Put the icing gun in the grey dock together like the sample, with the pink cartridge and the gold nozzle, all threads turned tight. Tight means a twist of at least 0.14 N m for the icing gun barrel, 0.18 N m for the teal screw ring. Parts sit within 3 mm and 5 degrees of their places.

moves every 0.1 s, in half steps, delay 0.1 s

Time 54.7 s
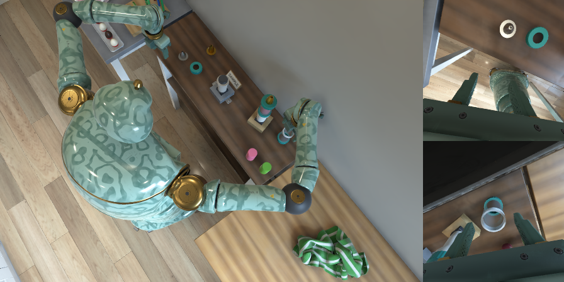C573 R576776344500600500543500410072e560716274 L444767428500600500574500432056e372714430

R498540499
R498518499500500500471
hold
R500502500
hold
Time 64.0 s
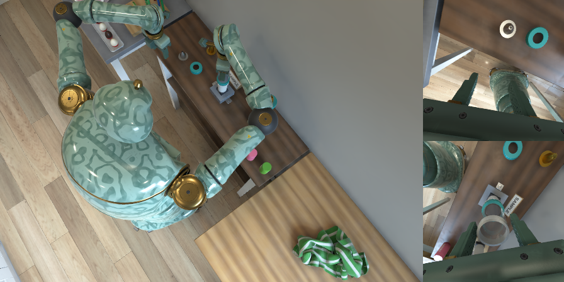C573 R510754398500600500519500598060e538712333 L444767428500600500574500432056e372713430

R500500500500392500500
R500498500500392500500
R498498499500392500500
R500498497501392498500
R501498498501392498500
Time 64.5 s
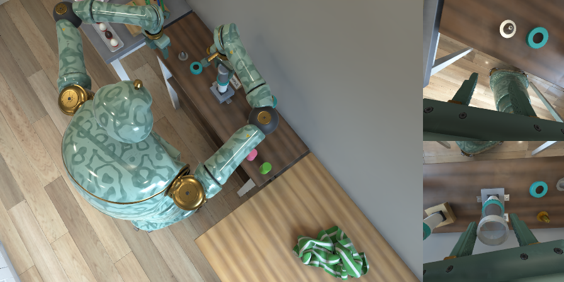C573 R509754398500600500421500561060e537708332 L444767428500600500574500432056e372714430

R500500500500392500500
R498500499500390500500
R498498499500392500500
R500498500501392498500
R498498499501394498500e498492499
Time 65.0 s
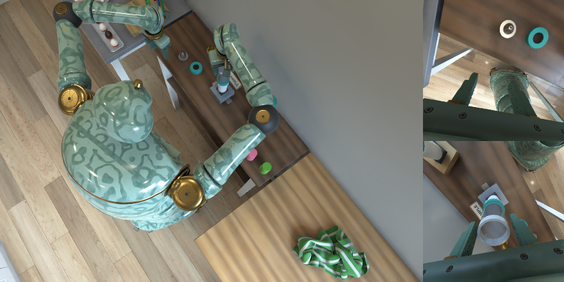C573 R510754398500600500403500476060e537704331 L444767428500600500574500432056e372714430

R498498499500394500500
R500498500500394500500
R500500500500390500500
R500500497500390500500
R500498497501394498500
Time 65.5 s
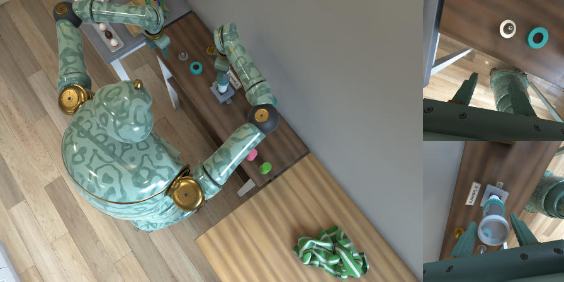C573 R509754398500600500478500402060e536701331 L444767428500600500574500432056e372714430

R500498500501394498500
R500498500498392499500
R500498500498392499500
R498500499500398500500
R498500499500436500500
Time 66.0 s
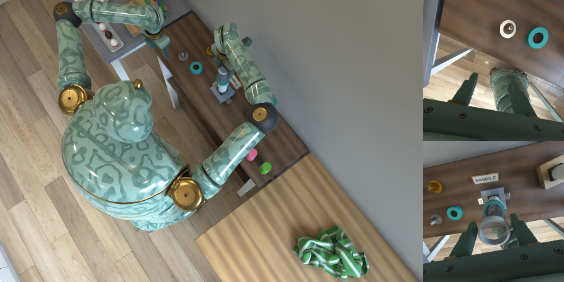C573 R510754398500600500569500428060e535698330 L444767428500600500574500432056e372714430

R498498499500484500482
R498498499500544500500
R498500499500590500500e506512502
R498500499500608500500
R498500499502612501500
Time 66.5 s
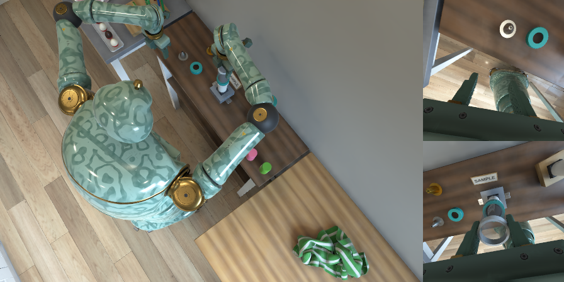C573 R509754398500600500558500419046e535698330 L444767428500600500574500432056e372714430

R500500500502612501495
R500500500502614501500
R500500500502612501500
R498500499502612501500
R498502499502612501500
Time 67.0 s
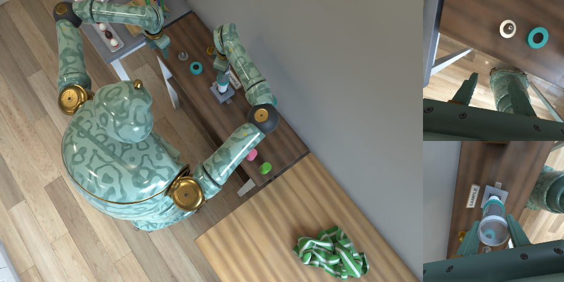C573 R510754398501600500450500414046e536701331 L444767428500600500574500432056e373714430

R500502500502612501500e507520501
R500502500502614501500
R500502500502612501500
R500502500502612501500
R500502500502612501500
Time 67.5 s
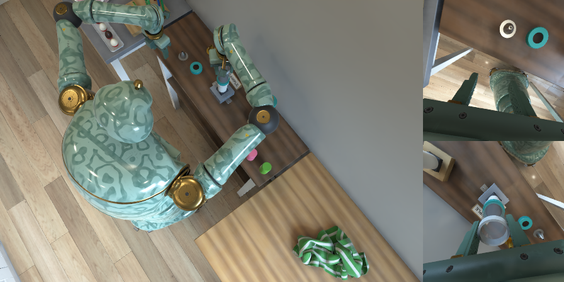C573 R510754398500600500400500499046e537705331 L444767428500600500574500432056e373714430

R499502502502612501500
R500502500502612501500
R500502500502614501500e505526504
R500502500500614503500
R500502500500612503500
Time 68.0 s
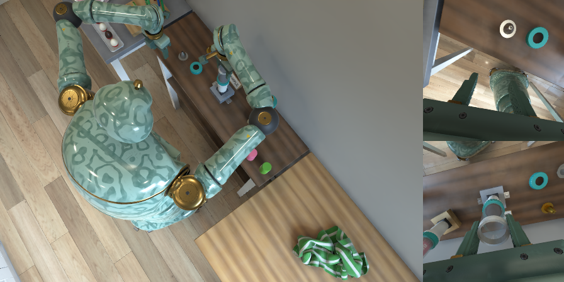C573 R510754398501600500449500586046e538709332 L444767428500600500574500432056e372714430

R498502499502612501500
R497502500502612501500
R499502502502612501500
R500502500502614501500
R500502500502614501500
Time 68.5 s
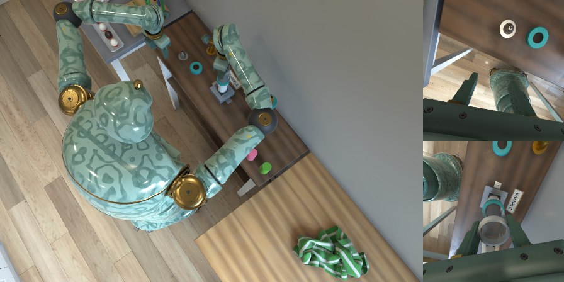C573 R509754398501600499549500587046e538713333 L444767428500600500574500432056e373714430

R500502500502612501500e500532503
R500502500502612501500
R500504500503612500500
R500504500501604498500
R500504500500566500500
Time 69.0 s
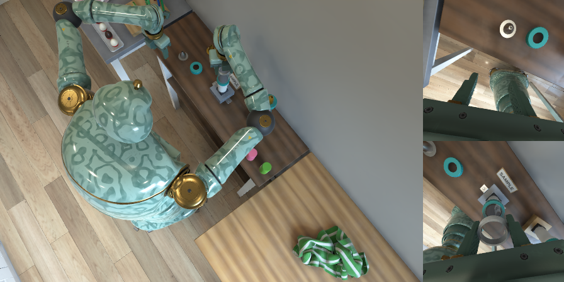C573 R509754398500600500600500502046e538720334 L444767428500600500574500432056e372713430

hold
hold
hold
R500502500501454498514
R500502500501410498500
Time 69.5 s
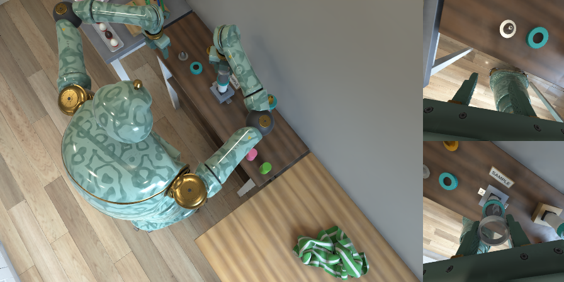C573 R509754398500600500599500486046e537721335 L444767428500600500574500432056e373713430

R501502498500390500500
R500498497500388500500
R498496499500390500500
R498498499500392500500e502484494
R498498499500390500500
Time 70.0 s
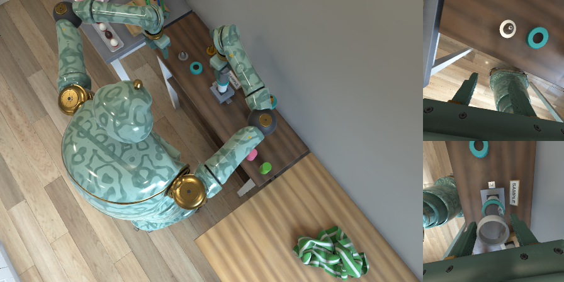C573 R510755398500600500565500576060e538716333 L444767428500600500574500432056e372713430

R498500499501390498500
R500498500501390498500
R500498500500390500500
R500498500500390500500
R500498500500390500500
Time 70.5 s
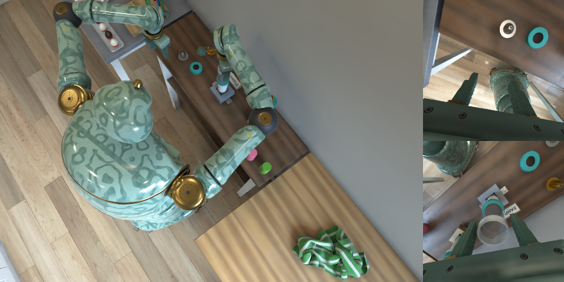C573 R510755398500600500469500595060e538711332 L444767428500600500574500432056e372714430

R498498499500392500500
R498498499501390498500e500492497
R498500499501390498500
R500500497500390500500
R500498500500390500500
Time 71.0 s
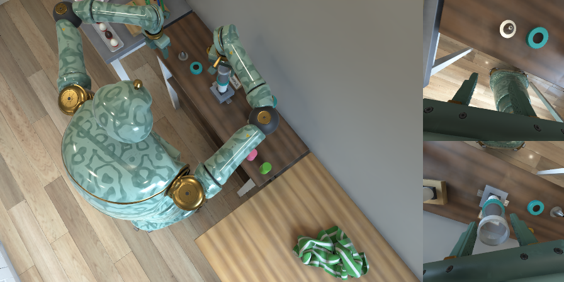C573 R509755398500600500403500524060e538707332 L444767428500600500574500432056e372713430

R500498500500390500500
R498498499500390500500
R500498497501396498500
R500498500501436498500
R500500500500482500482
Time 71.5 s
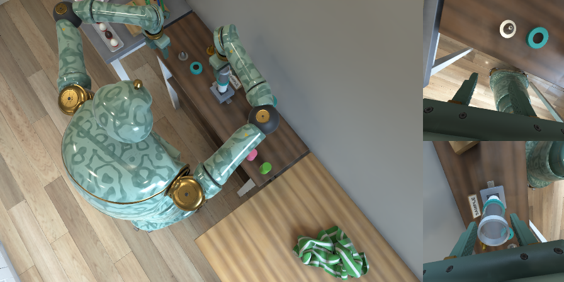C573 R509755398500600500425500434060e537703331 L444767428500600500574500432056e372713430

R500500500499534502500
R500500497500570500500
R498500499500584500500
R498500499500586500500
R500500500500588500495e504518501
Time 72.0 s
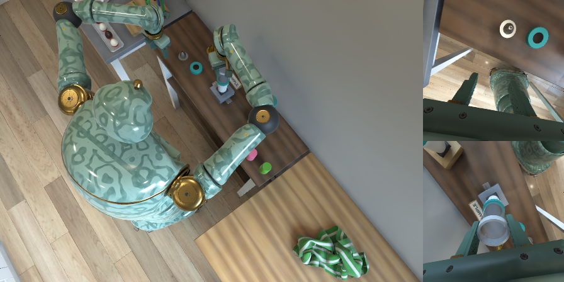C573 R510755398500600500403500474046e537704331 L444767428500600500574500432056e372713430

R500500500502588501500
R500500500502586501500
R498500499502584501500
R498500499502580501500
R500500500500574503500
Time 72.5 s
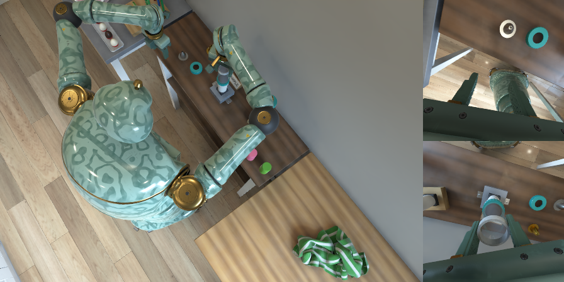C573 R510755398501600500414501550046e538707332 L444767428500600500574500432056e372714430

R500500500500574503500
R498500499499570502500
R498500499502544501500
R498500499502518501500
hold
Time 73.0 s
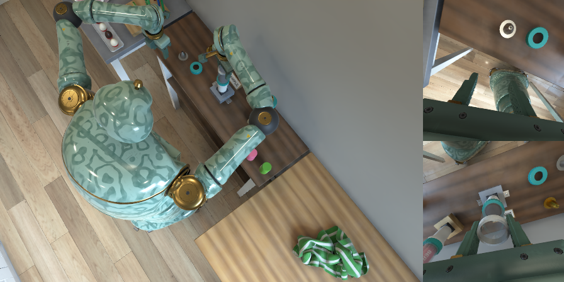C573 R510755398501600500449500586046e538709332 L444767428500600500574500432056e372714430

hold
hold
R498500499500504500514
hold
hold
hold
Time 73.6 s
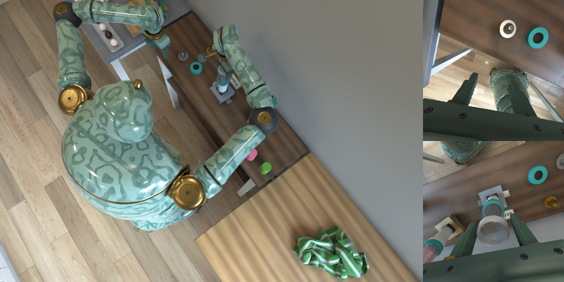C573 R510755398501600500451500587060e538709332 L444767428500600500574500432056e372714430

hold
hold
R498482499500488500500
R500462497500474500503
R501434493500456500500
R501416483500438500500
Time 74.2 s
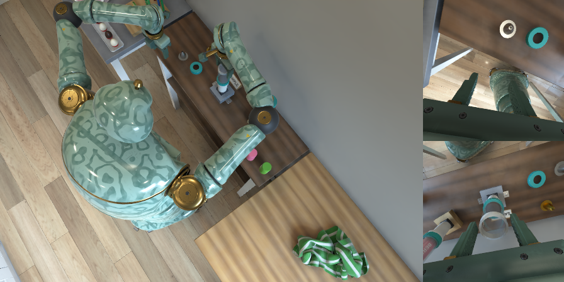C573 R510750398500600500440500580060e537707332 L444767428500600500574500432056e372714430

R507422454500426500500
R515444421500422500500
R521476400500422500500
R522502393500422500500e558508413
R523520392500420500500e555516407
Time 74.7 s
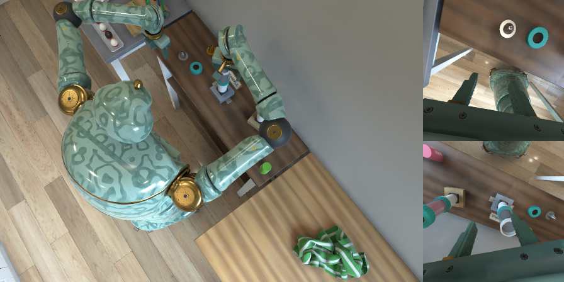C573 R513736380500600501403500523063e543695319 L444767428500600500574500432056e372714430

R524532394498420499500e547520407
R524540397497422500500e539522407
R524544400497422500500e532524406
R526550401498422499500
R529554404498420499500
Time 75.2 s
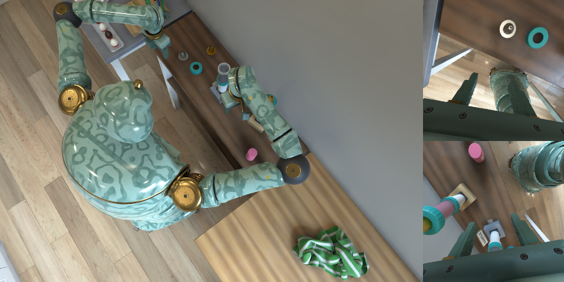C573 R520745353500600501412500452063e555700294 L444767428500600500574500432056e372714430

R532560406498420499500
R534564411498422499500
R536568418498422499500
R539572426497420500500
R543576442497424500500
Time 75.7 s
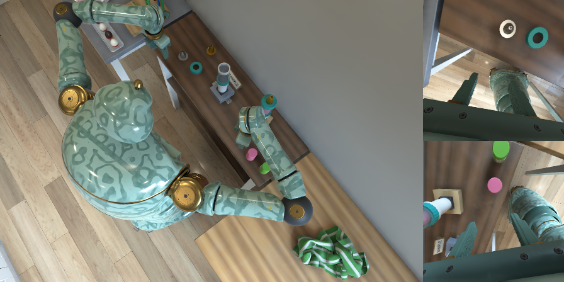C573 R529762330500600501467501406063e558711266 L444767428500600500574500432056e372714430

R545576459498428499500
R537558481500446497500
R525536498501466498500
R513516503500484500500
hold
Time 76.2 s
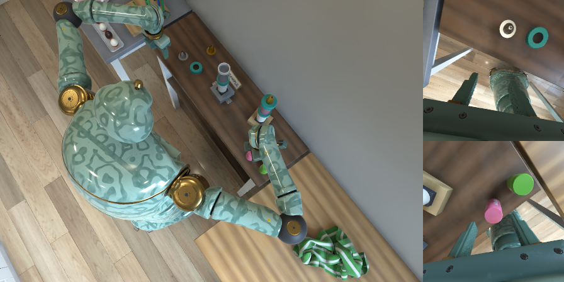C573 R539778324500600501516501401063e556719253 L444767428500600500574500432056e372714430

hold
hold
R500516500
R501532498
R501530498
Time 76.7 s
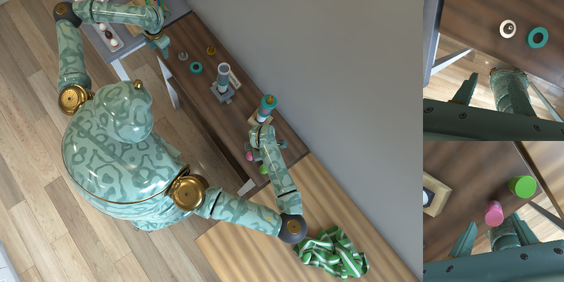C573 R539779324500600500516500401063e556720253 L444767428500600500574500432056e373714430

R501520498
R500512500
R498508499500500500472
R498504499
R498502499
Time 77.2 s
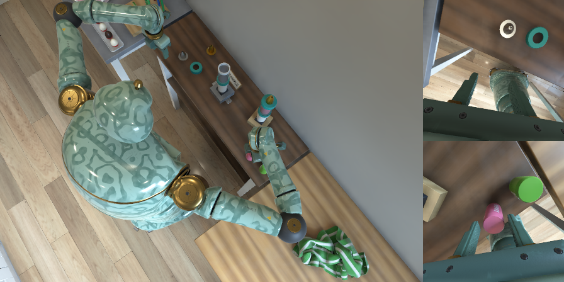C573 R539785324500600500516500401038e556721254 L444767428500600500574500432056e373714430

hold
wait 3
R500490500
R500476500
R498452499
R496430502
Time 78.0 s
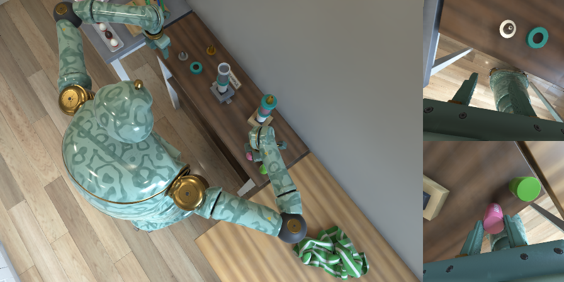C573 R539782324500600500516500401037e556721253 L444767428499600500574500432056e373714430

R493414515
R487408534e506454539 Le500502500
R480412551
R475420560
R471426565
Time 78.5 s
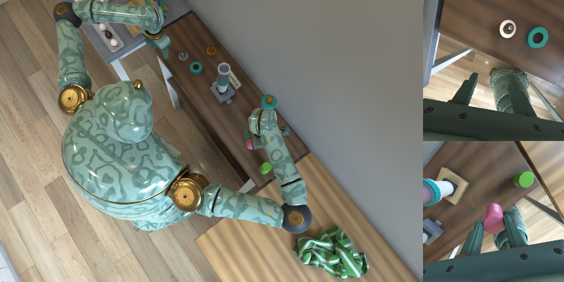C573 R536759332500600500516500401037e557712261 L444767428499600500574500432056e373714430

R472428570
R471432575
R471436575
R468438578
R467440579
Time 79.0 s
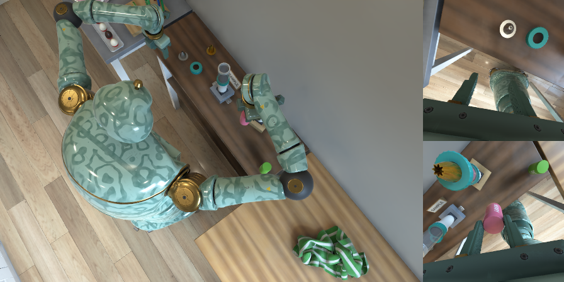C573 R528741351500600499516500401037e556699283 L444767428499600500574501432056e373714430

R466444581
R467450582
R466456587
R466462587
R465470591
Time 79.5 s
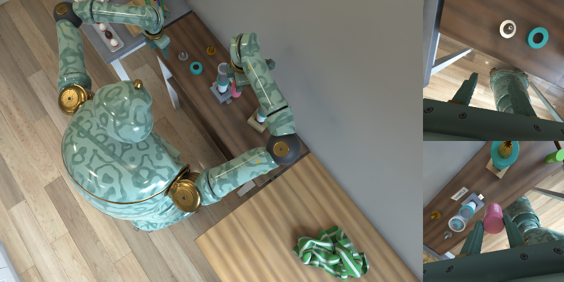C573 R519727374500600499516499401037e546688306 L444767428499600500574501432056e373714430

R465482591
R467496585
R472508570
R483514548
R491512529
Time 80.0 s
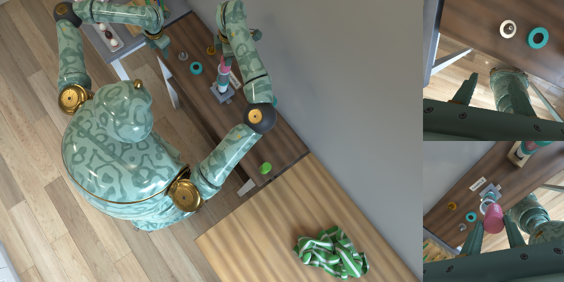C573 R510725396500600499516499401037e531685326 L444767428499600500574500432056e373714430

R498508512
R500502503
hold
hold
R500508497
R503522497
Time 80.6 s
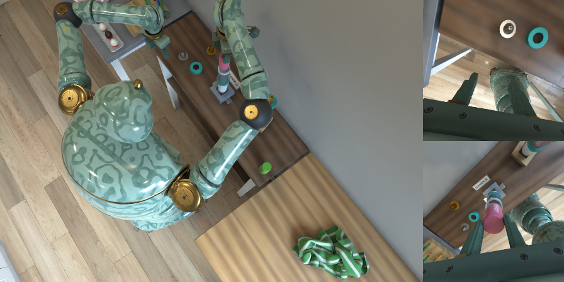C573 R509727398500600500516500401037e528686330 L444767428500600500574500432056e373714430

R501542498
R501558498
R500566500
R498564499
R500546497
